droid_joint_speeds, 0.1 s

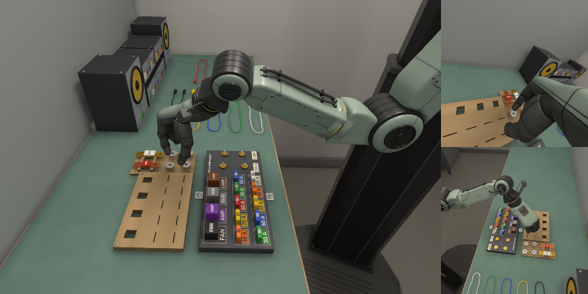R joints 65 17 97 -20 -81 46, 295 -571 110, 15 -6 -99, -35 -94 0, 17, tips 19 31 149, 20 82 150, 8 52 90, -13 48 80. Torso joints 754. Base. Camera 692 -286 525, -72 -29 -63, -39 92 2

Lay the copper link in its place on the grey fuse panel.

[-0.04, 0.17, -0.29, -0.34, -0.05, 0.92, 0.90, 0.011, 0.026, -0.010, 0.011, -0.033, -0.010, -0.001, 0.004, -0.013, 0.000, 0.000, 0.000, 0.000, 0.000, 0.000, 0.00]
